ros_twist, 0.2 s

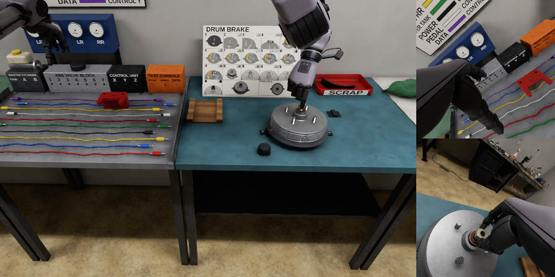R 240 -516 134, 0 0 -100, -88 47 0, 9, tips 15 29 124, 22 62 126, 5 45 63, -12 42 56, -28 40 51. L 335 328 260, 0 0 -100, -100 0 0, 96, tips 15 12 123, 26 -105 124, 5 -106 125, -16 -106 122, -40 -102 103. Base. Camera -586 -227 635, 78 3 -63, 3 -100 -1

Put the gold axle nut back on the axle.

right_twist: {linear: {x: -0.001, y: 0.001, z: -0.026}, angular: {x: 0.00, y: 0.00, z: 0.00}}
right_gripper: {position: 0.000}
right_thumb: {thumb_x: 0.000, thumb_y: 0.000, thumb_z: 0.000}
right_index: {index_x: 0.000, index_y: 0.000, index_z: 0.000}
right_middle: {middle_x: 0.000, middle_y: 0.000, middle_z: 0.000}
right_ring: {ring_x: 0.000, ring_y: 0.000, ring_z: 0.000}
right_little: {little_x: 0.000, little_y: 0.000, little_z: 0.000}
left_twist: {linear: {x: 0.000, y: 0.000, z: 0.000}, angular: {x: 0.00, y: 0.00, z: 0.00}}
left_gripper: {position: 0.096}
left_thumb: {thumb_x: 0.000, thumb_y: 0.000, thumb_z: 0.000}
left_index: {index_x: 0.000, index_y: 0.000, index_z: 0.000}
left_middle: {middle_x: 0.000, middle_y: 0.000, middle_z: 0.000}
left_ring: {ring_x: 0.000, ring_y: 0.000, ring_z: 0.000}
left_little: {little_x: 0.000, little_y: 0.000, little_z: 0.000}
cmd_vel: {linear: {x: 0.000, y: 0.000}, angular: {z: 0.00}}
